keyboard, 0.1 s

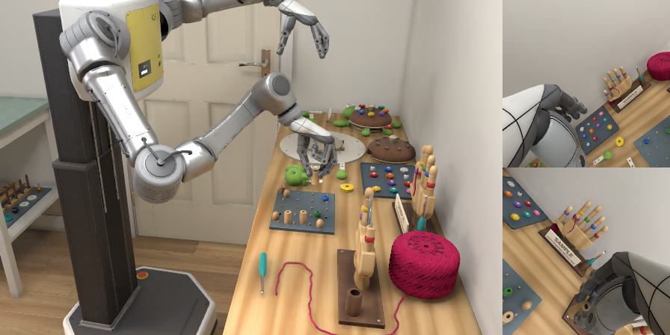R 161 530 1090, 1 99 -17, 100 -1 -3, 10, tips 16 38 134, 26 64 135, 7 64 135, -11 47 60. L 141 292 1377, 0 100 0, -98 0 22, 104, tips 9 10 133, 25 -112 135, 6 -113 135, -11 -113 131. Base. Camera 731, 0 43 90, 100 0 0

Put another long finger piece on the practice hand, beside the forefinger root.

R> d11 r9 s18 x10
